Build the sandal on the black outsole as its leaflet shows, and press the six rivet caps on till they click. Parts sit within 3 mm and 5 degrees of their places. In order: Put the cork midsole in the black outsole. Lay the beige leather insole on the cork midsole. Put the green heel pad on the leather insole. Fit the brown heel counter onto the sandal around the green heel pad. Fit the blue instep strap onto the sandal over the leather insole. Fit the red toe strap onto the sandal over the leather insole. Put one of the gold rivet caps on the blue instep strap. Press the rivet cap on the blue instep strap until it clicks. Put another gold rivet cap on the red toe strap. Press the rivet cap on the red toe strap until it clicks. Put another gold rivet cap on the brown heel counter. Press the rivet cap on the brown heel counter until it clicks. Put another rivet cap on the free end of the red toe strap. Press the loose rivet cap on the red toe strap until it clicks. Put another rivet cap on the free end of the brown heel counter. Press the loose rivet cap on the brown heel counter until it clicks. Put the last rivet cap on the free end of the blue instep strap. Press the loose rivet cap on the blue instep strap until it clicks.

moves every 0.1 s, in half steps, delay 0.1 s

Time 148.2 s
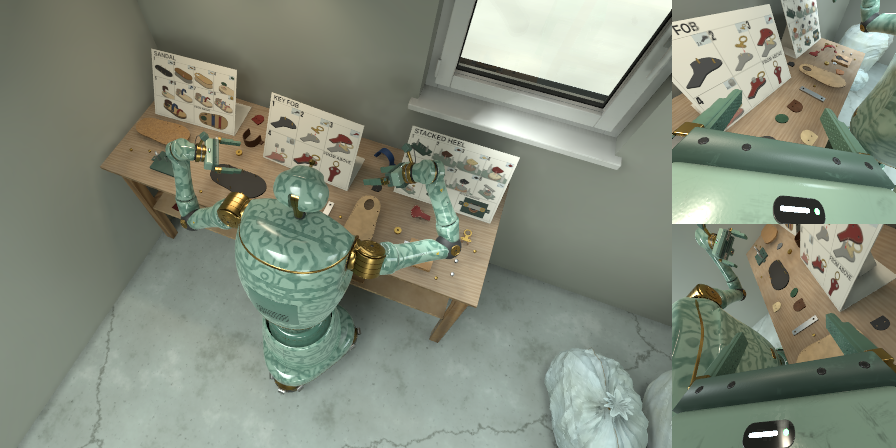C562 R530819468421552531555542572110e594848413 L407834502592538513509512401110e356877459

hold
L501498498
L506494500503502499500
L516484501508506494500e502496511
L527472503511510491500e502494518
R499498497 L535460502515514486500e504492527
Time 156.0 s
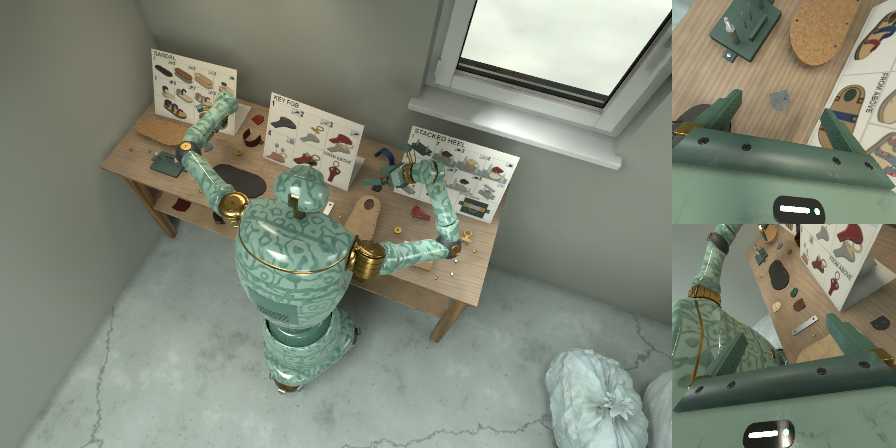C562 R530819468421552531555542572110e594848413 L355875567442582502503500600110e361826499

hold
hold
R499494497e504490493 L501494498
R499480496e508464477 L499480497e501492496
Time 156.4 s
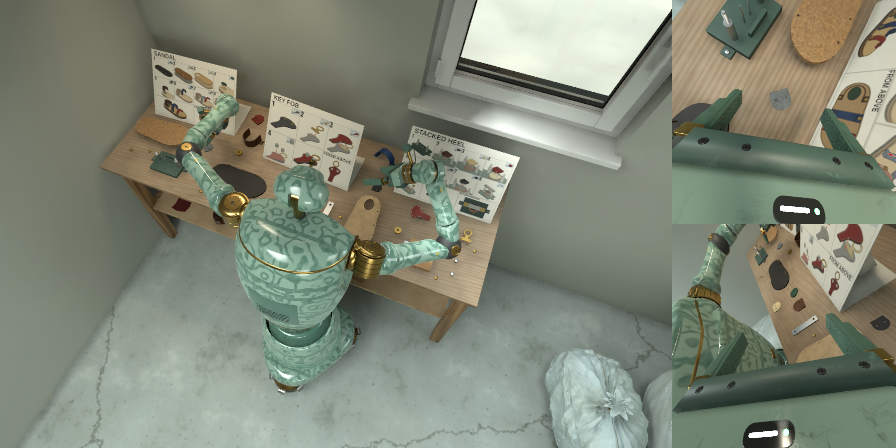C562 R530819468421552531555542572110e595847413 L356875567443582502504500600110e361825499

R500462494e508438465 L499462497e504484495
R498448493503500499500e505426466 L499448496501500498500e506478494
R499444497e503426473 L501444496e508476494
R500450500e499434478 L500452500e510474495
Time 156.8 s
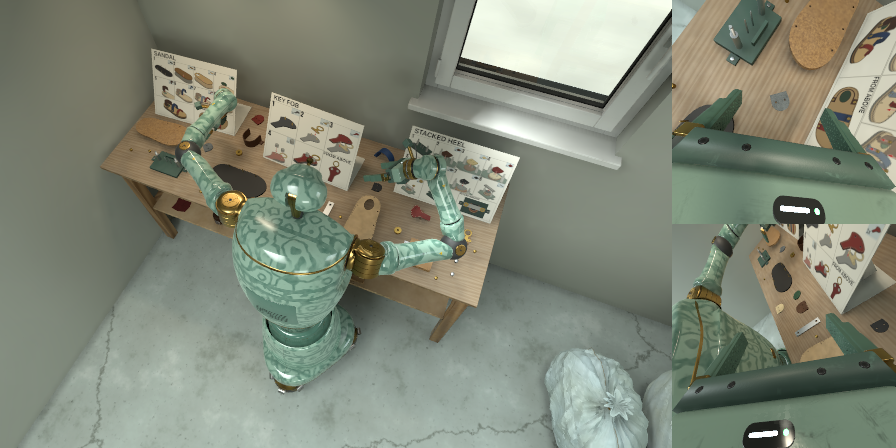C562 R529809467421553531555541573110e596833407 L355865566443582502504500600110e362821497

R502456501e496440480 L500456500e512474496
R502460501e496444480 L500462500e514476496
R501470503499500502500e497450478 L500472500e516480497
R501488503e500468483 L502490501499500502500e513494498
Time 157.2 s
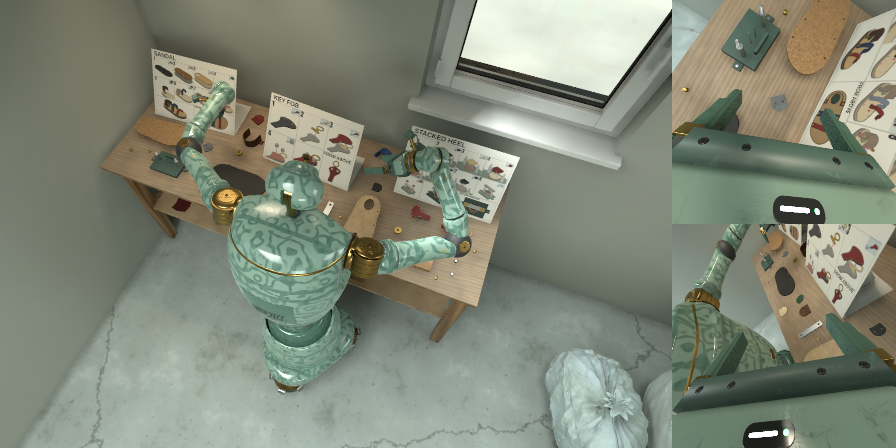C562 R529801468421552531555541573110e595824404 L355857566443582502504500600110e364817497

Le506504500
hold
R500496500
hold
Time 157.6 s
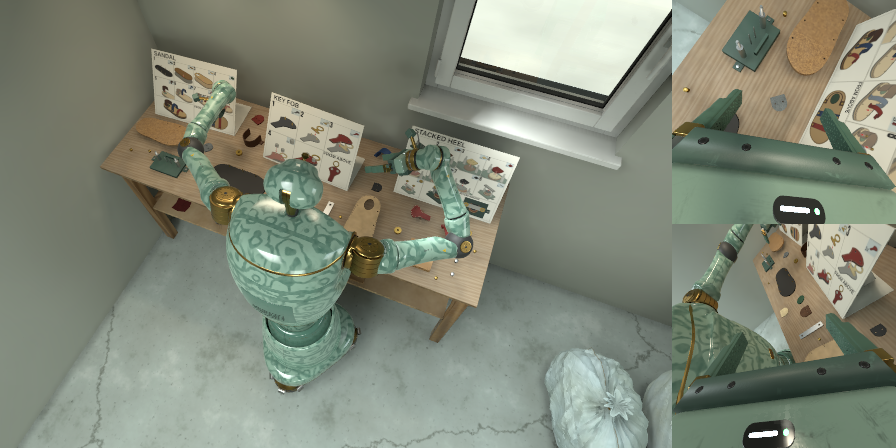C562 R530801468420552531555542572110e595820401 L356857567442582502504500600110e366817497

hold
B499502499
B497505498
B495508497
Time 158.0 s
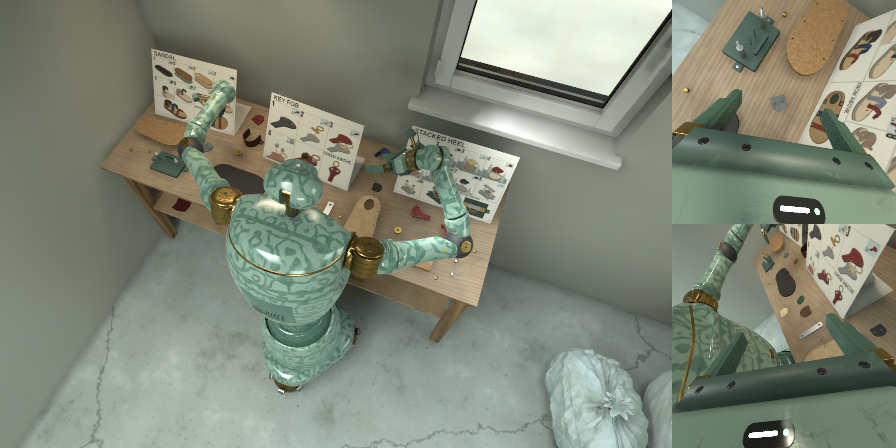C562 R529800468420552531555542572110e594820401 L355857567442582502504500600110e365817497

B492512495
B490516493
B487519491
B485523491
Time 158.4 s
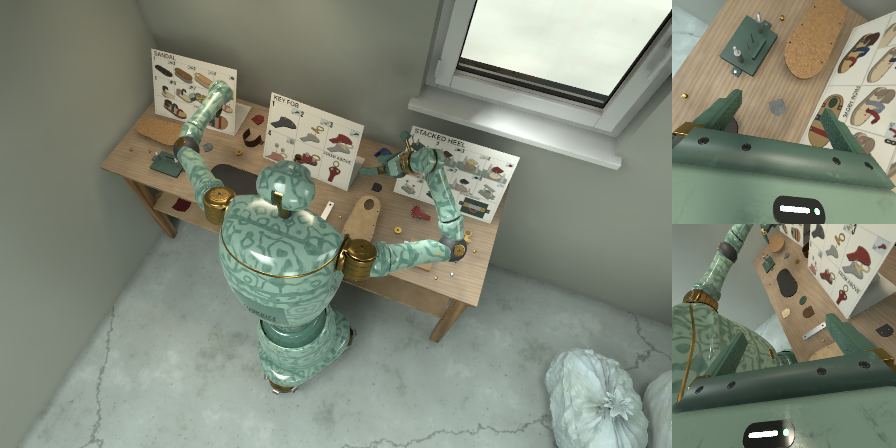C562 R524800466421552532556541572110e590820398 L352857567442582503505500600110e362817497

B484526489
B482529488
B480532486
B478535485
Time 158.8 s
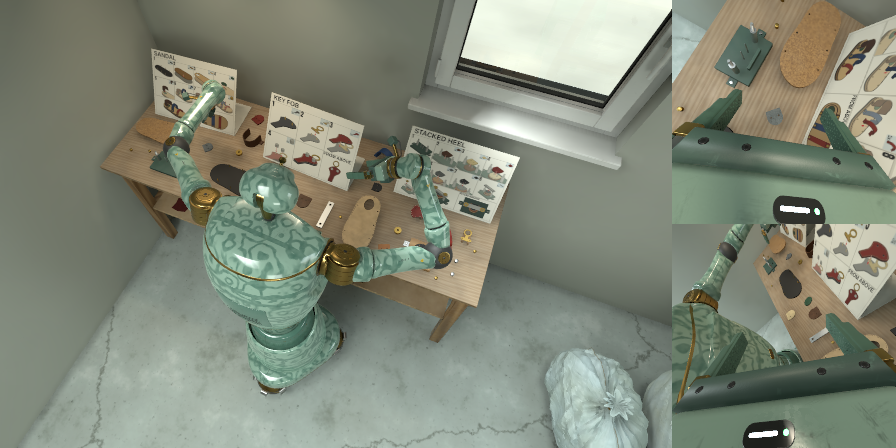C562 R512800461422552535559542569110e573820390 L344857569443582505509500600110e350817498

B477537484
B475540484
B474542483
B473544482
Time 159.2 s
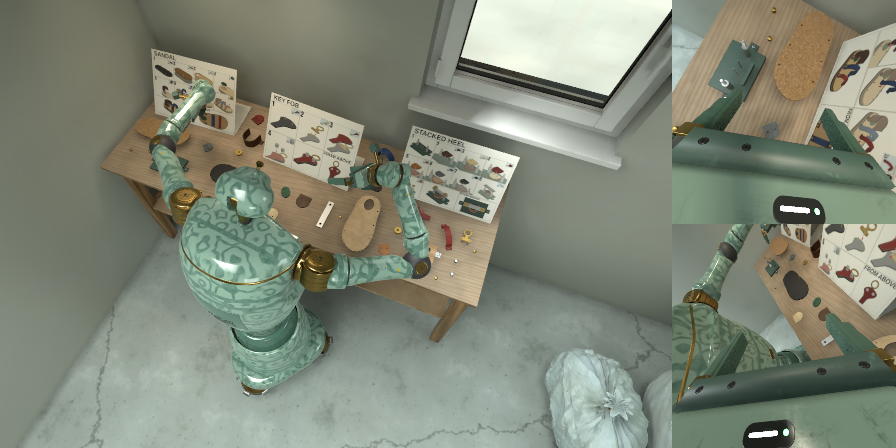C562 R496800455424552539562541566110e554820382 L333857571443582508514500599110e336817501

B472545481
B471546480
B471547480
B471548480
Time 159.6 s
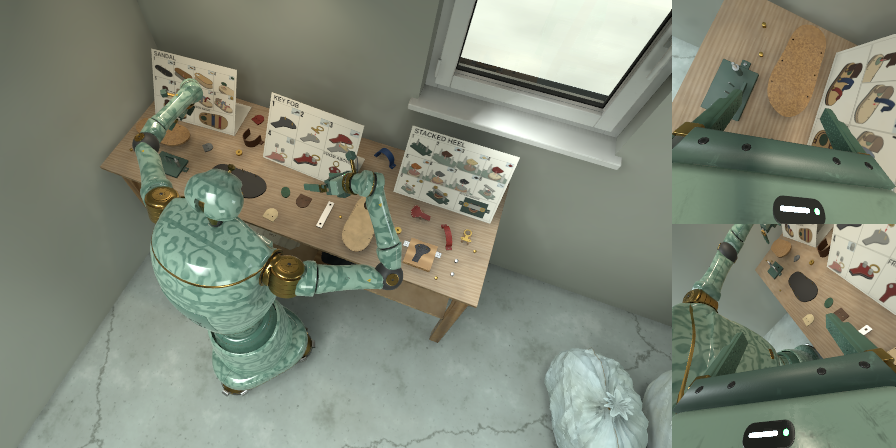C562 R477800449426552543566541563110e531820373 L321857574443582511520500598110e320817504

B470548480
B470548480
B470548480
B471547480
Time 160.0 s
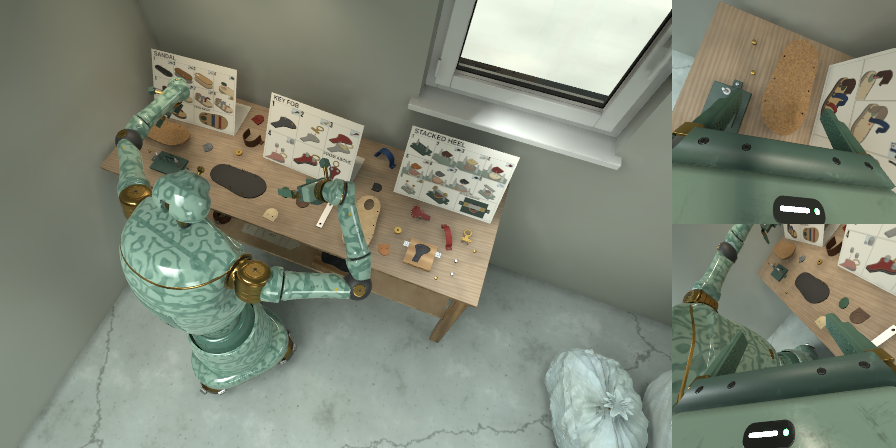C562 R457800444429552547570541559110e507820365 L309857579444582515525500597110e304817508

B471546480
B472545481
B473544482
B474542483
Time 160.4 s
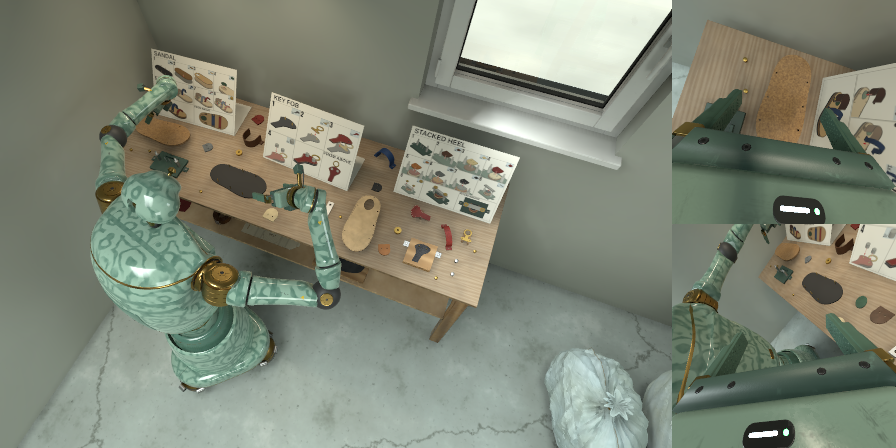C562 R440800441431552551572541555110e489820360 L299857583445582517530500595110e292817512

B475540483
B476538484
B478535485
B480532486
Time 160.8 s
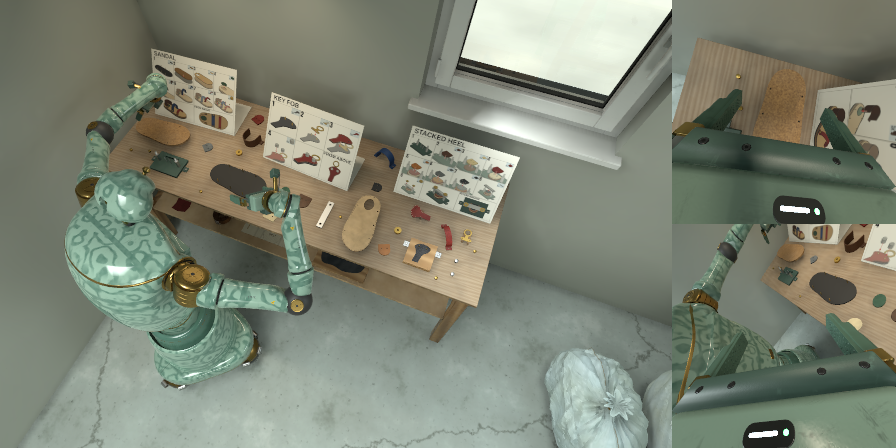C562 R424800439434552554575541552110e467820356 L289857587446582520535500594110e279817517

B482529488
B483527489
B485523490
B487520491
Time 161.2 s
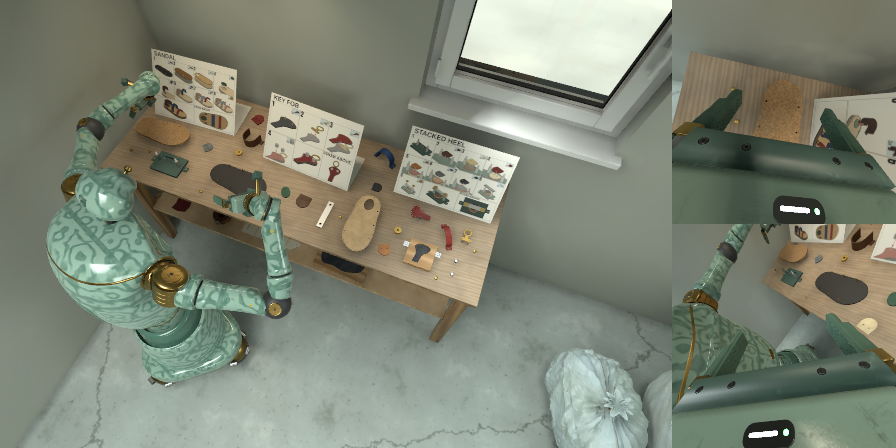C562 R410800438436552557577541549110e449820353 L281857591447582522538500592110e267817522

B490516493
B492513495
B495509497
B497505498
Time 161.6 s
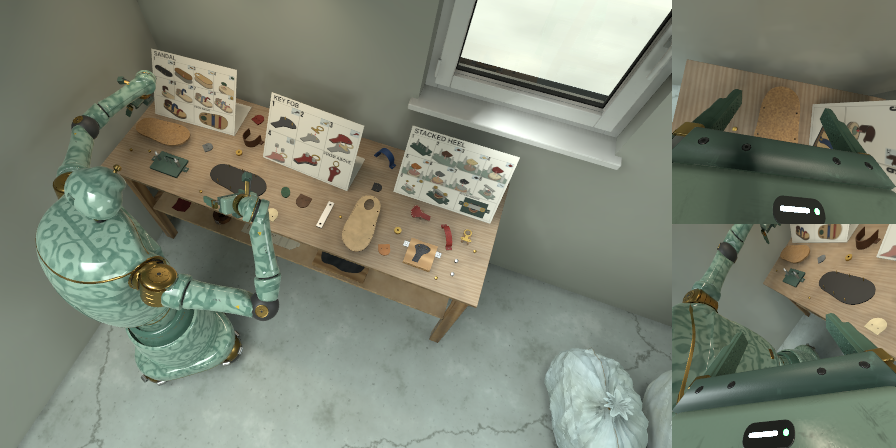C562 R404800438437552558578541547110e441820352 L278857593447582523540500592110e263817524

hold
hold
hold
hold
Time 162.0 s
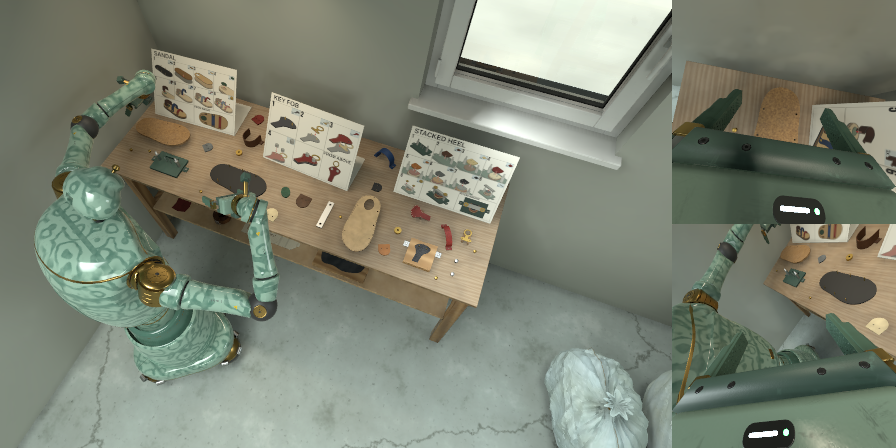C562 R404800438437552558578541547110e441820352 L278857593447582523540500592110e263817524

L507532498
L518564498500498500500
L524580498
L524580498500498500500
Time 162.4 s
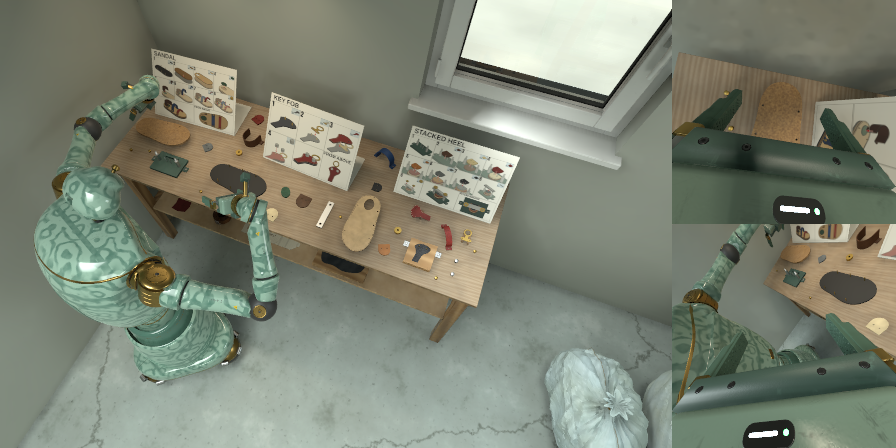C562 R404800438437552558578541547110e441820352 L281867593447582522539500592110e266821524

L523580495501498498500
L520574496501498498500
L513546498
hold
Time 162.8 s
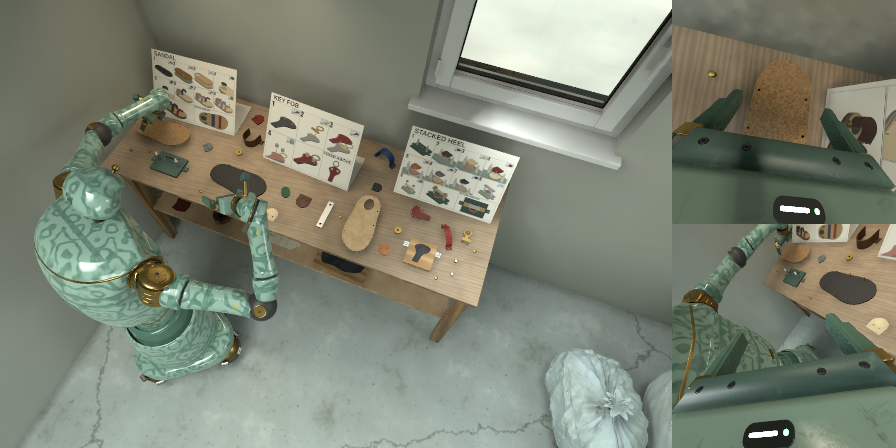C562 R404800438437552558578541547110e441820352 L286882593447582522538500593110e272827524

L499498497500500500500
hold
hold
L481518506
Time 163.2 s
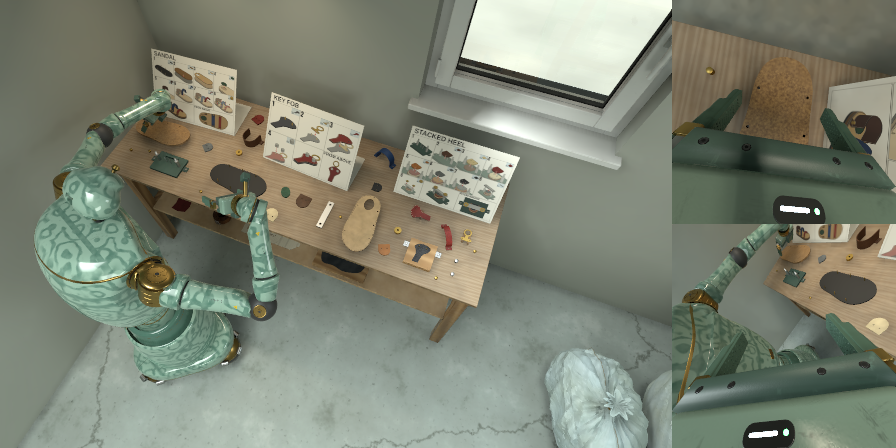C562 R404800438437552558578541547110e441820352 L286882593447582522538500593110e272827524

L464536513
L461544514501498498500
L471538509
L484532505
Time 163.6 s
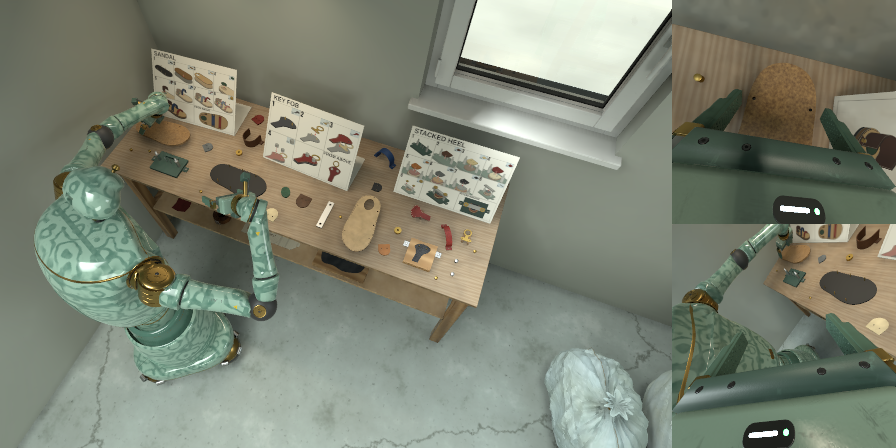C562 R404800438437552558578541547110e441820352 L279890595447582521537500593110e272830523

L493528502
L500518500
hold
hold
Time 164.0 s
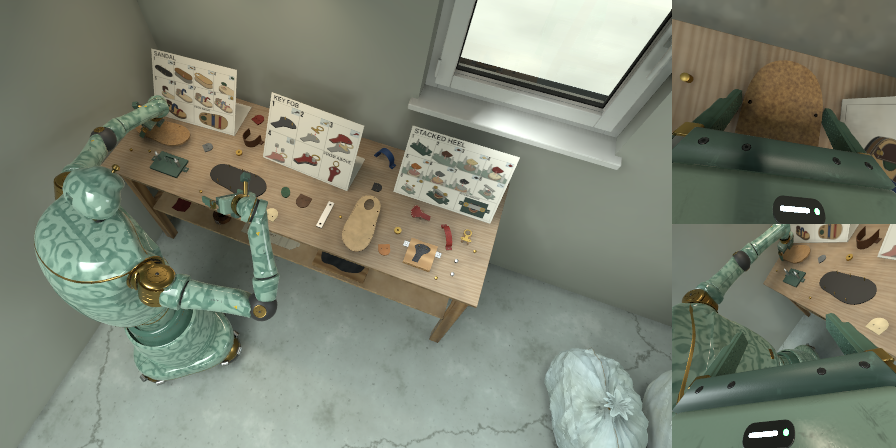C562 R404800438437552558578541547110e441820352 L278894596447582521537499593110e274831522

hold
L498498499500500500460
L500498500500500500460
L501498498500500500490
L501498498500500500490
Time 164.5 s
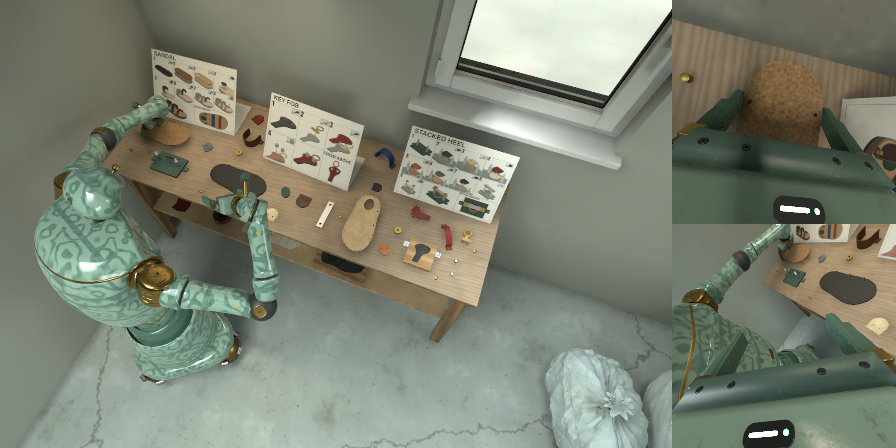C562 R404800438437552558578541547110e441820352 L278894596447582521537499593105e274831523

L498498499500500500490
hold
hold
hold
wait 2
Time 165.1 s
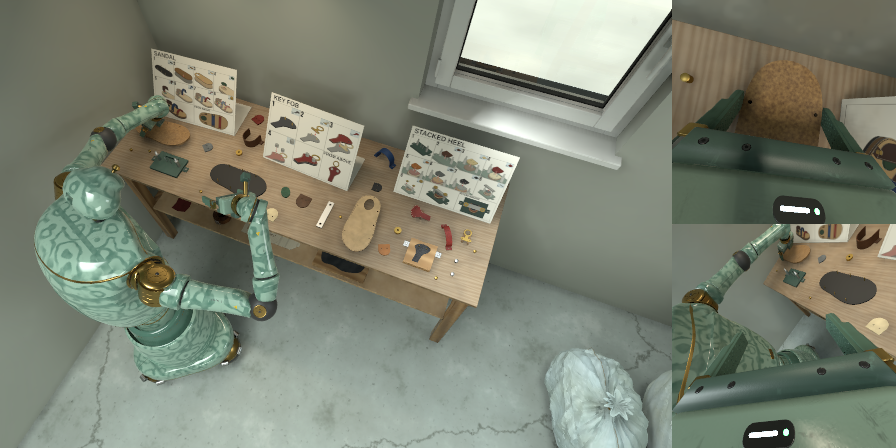C562 R404800438437552558578541547110e441820352 L278894596447582521537499593105e274831523

L501488498
L501474498
L501456498
L502442494
L506422483
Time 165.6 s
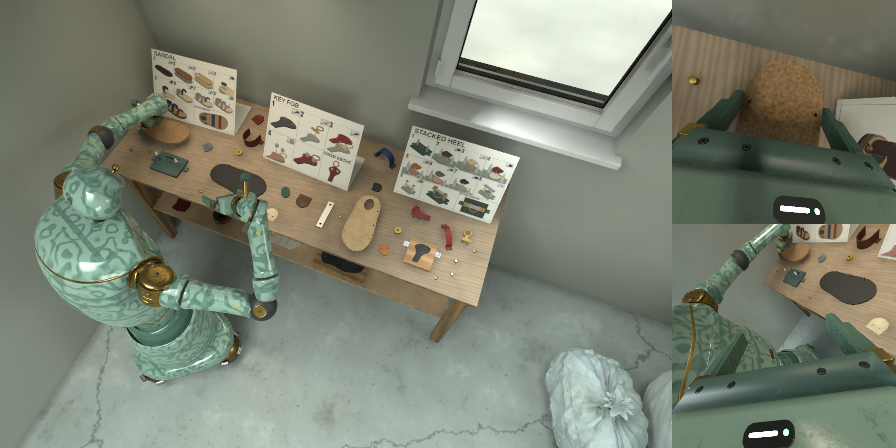C562 R404800438437552558578541547110e441820352 L278889596447582522537499593105e271829523

L510408472e458460505
L511400468
L510406470
L507440479
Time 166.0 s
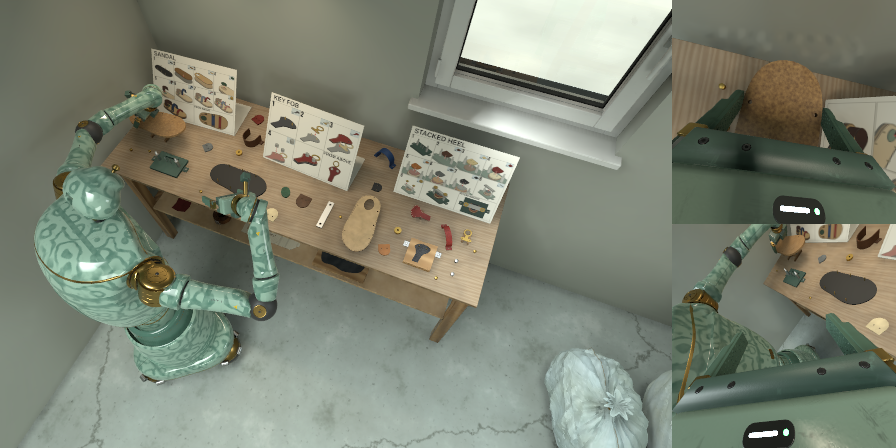C562 R404800438437552558578541547110e441820352 L280869590447582522537499593105e261820524

L503476492
hold
hold
hold
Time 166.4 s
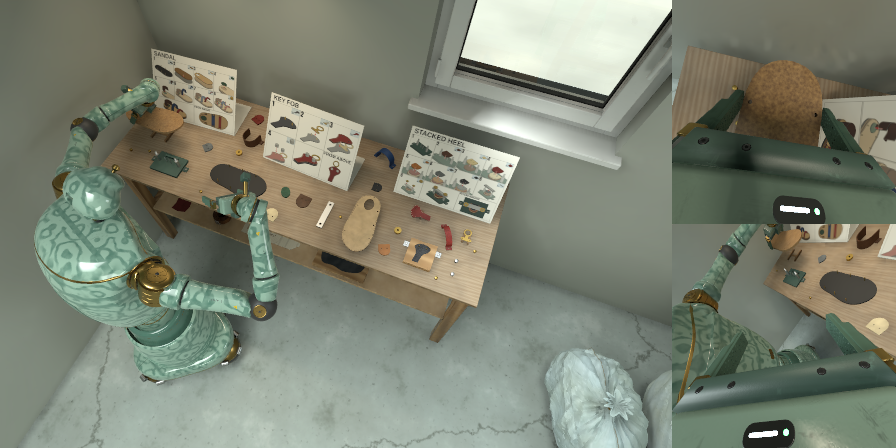C562 R404800438437552558578541547110e441820352 L281864588447582521537500593105e261819524

B501497501
B503493502
B506487504
B508482506
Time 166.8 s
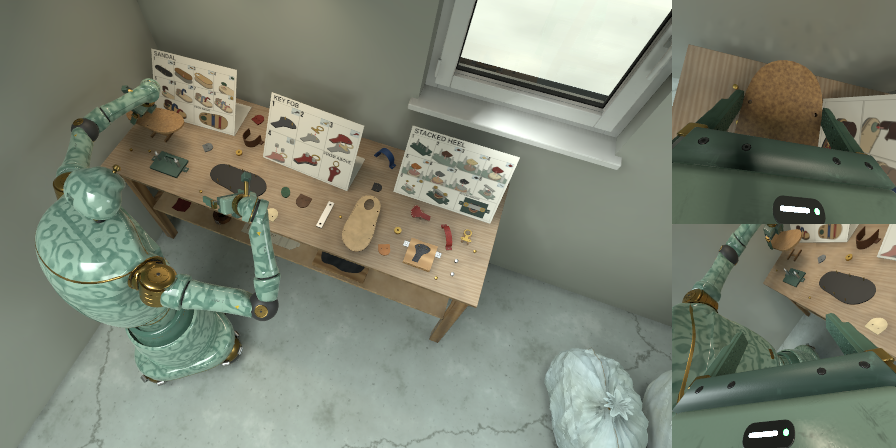C562 R407800437437552557578541548110e444820351 L283864587447582521536500593105e263819522

B510476508
B512471510
B514466512
B516462513
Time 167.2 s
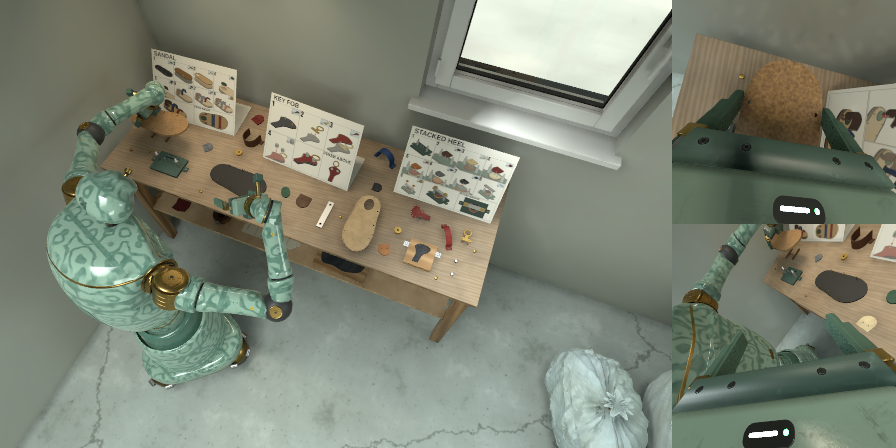C562 R417800436435552556576541550110e457820351 L289864582446582519533500594105e271819516

B519458514
B521454515
B522450517
B523447518
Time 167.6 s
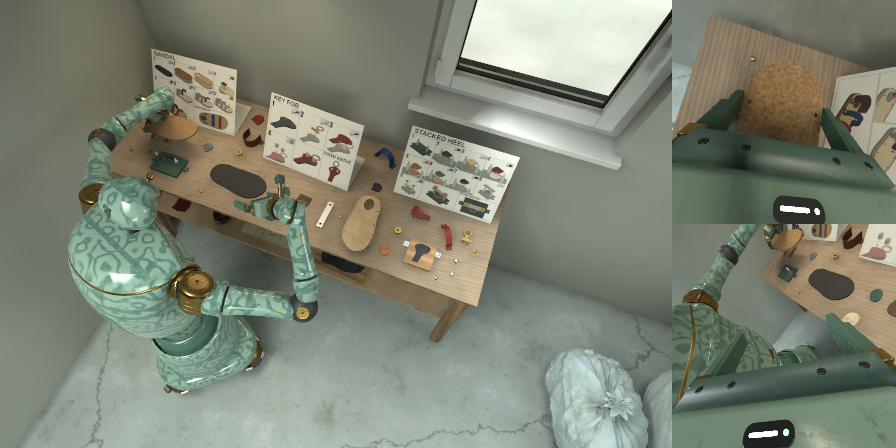C562 R432800434433552553574541553110e472820350 L298864575446582517530500595105e281819510

B524444519
B526441520
B527439521
B528437521
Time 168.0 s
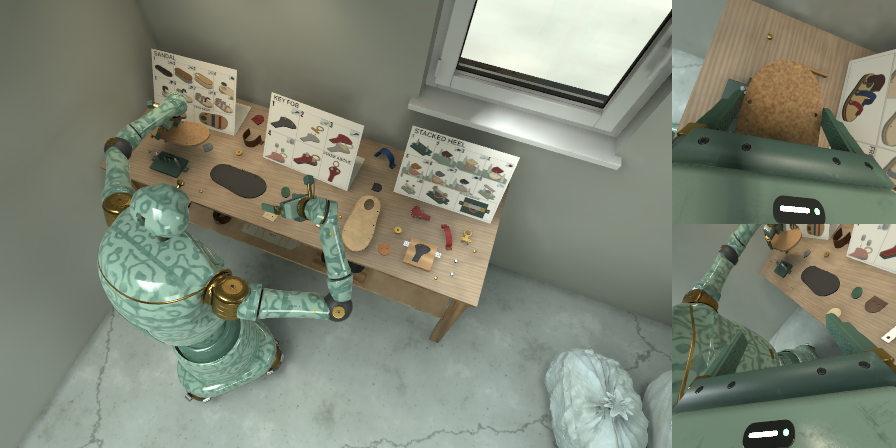C562 R454800432430552549571541557110e498820351 L312864565445582514524500597105e299819500

B528436521
B529436522
B529436522
B529435522
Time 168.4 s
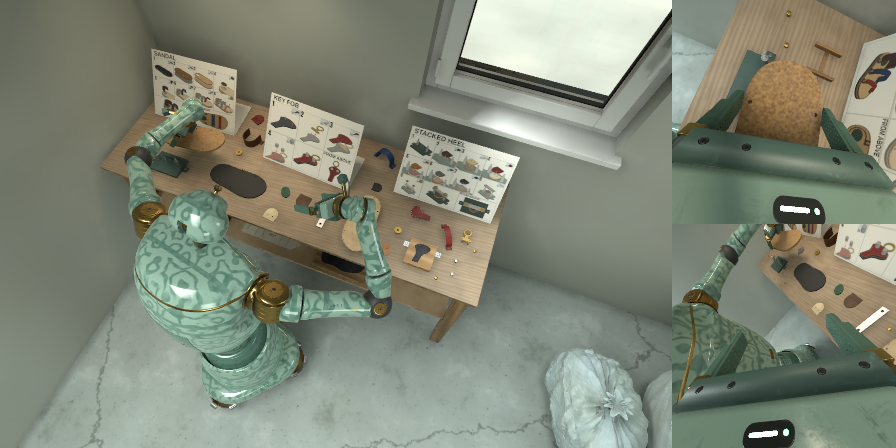C562 R479800431427552545567541561110e527820353 L329864555444582511518500598105e319819489

B528436522
B527437521
B527439521
B526440520
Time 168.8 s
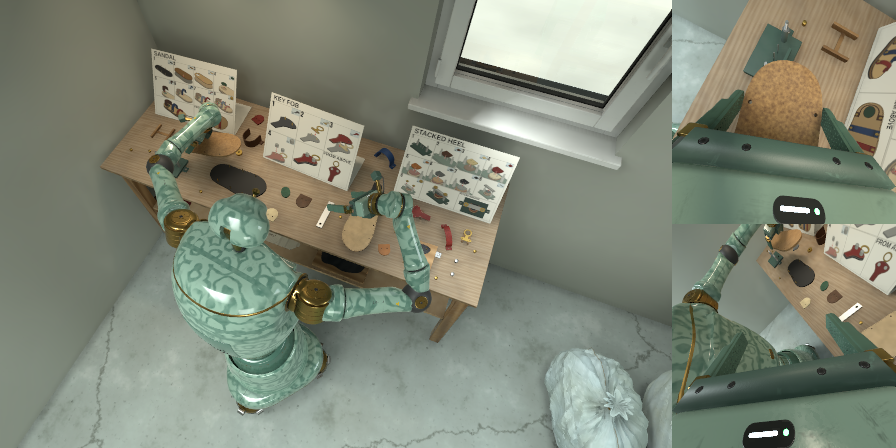C562 R506800432424552539563541566110e564820358 L348864545443582507511500599105e346819478

B525443519
B524446518
B523449517
B521452516
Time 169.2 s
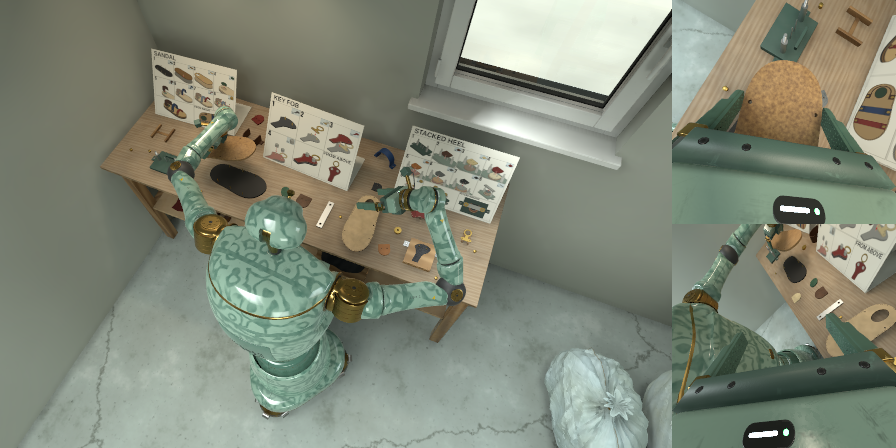C562 R527800434422552535559541569110e589820364 L364864539443582504506500600105e365819471

B519457515
B517461514
B515465512
B513470510
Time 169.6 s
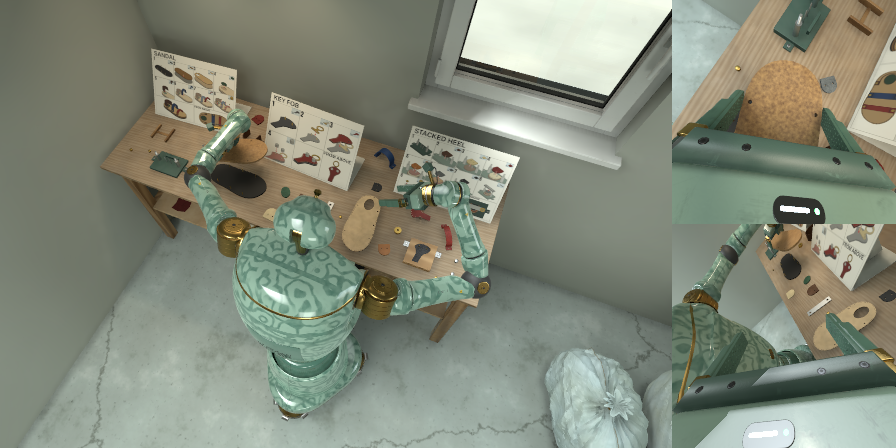C562 R543800437421552532556541572110e607820369 L375864534443582501502500600105e379819467

B510475508
B508480506
B506485505
B504491503
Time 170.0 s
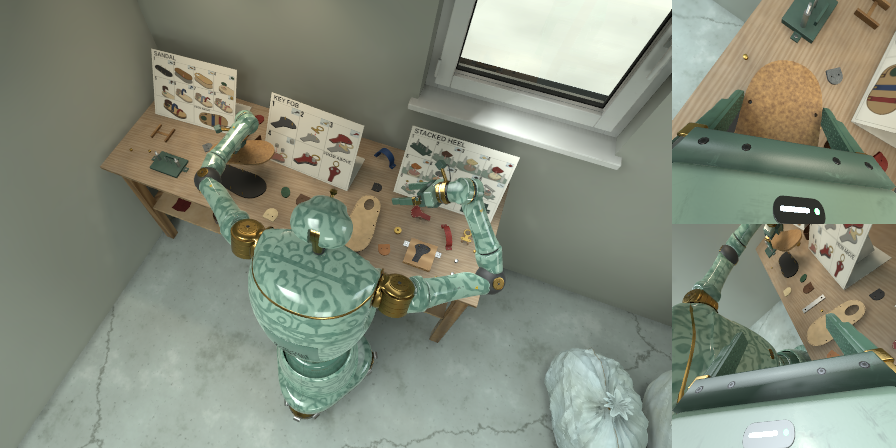C562 R551800438420552531555541573110e616820371 L381864532443582500500500600105e386819465

hold
hold
hold
hold
